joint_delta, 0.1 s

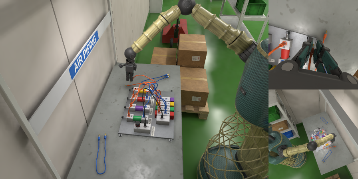R joints 127 28 15 83 -45 -47 -150, 862 -412 135, 7 -8 -99, -23 -97 6, 13. Torso joints 715. Base. Camera 865 861 1078, -2 -77 -64, -100 6 -4

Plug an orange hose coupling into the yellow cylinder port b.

R432497558382585304415487 B500500500
